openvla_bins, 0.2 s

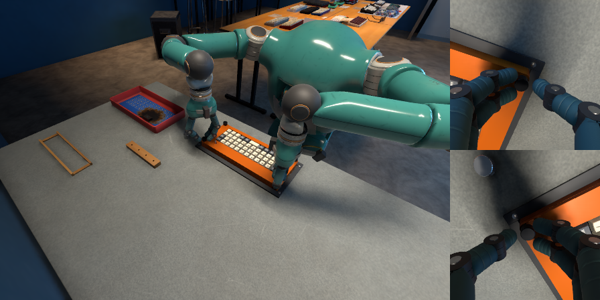R -71 -44 701, -3 72 70, 90 -28 32, 16, tips 0 -17 146, 12 16 146, -12 16 147. L 143 79 576, -1 72 69, -37 64 -67, 15, tips 0 17 146, 12 -16 147, -12 -16 147. Base. Camera 501, 1 -72 -69

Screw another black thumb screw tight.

129 128 128 132 64 65 33 128 128 128 128 128 128 128 128 128 128 128 128 129 63 66 31 128 128 128 128 128 128 128 128 128 128 128 128
